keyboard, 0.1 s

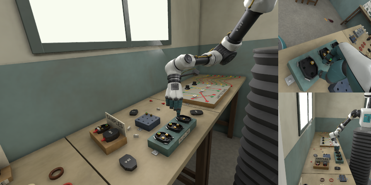R 158 293 575, 0 100 0, -23 0 -97, 10, tips 15 29 124, 15 64 126, 7 44 67, -10 40 61, -22 40 55. Base. Camera 375, -3 30 95, 100 9 0

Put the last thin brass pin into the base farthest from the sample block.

> a19 f1 w10
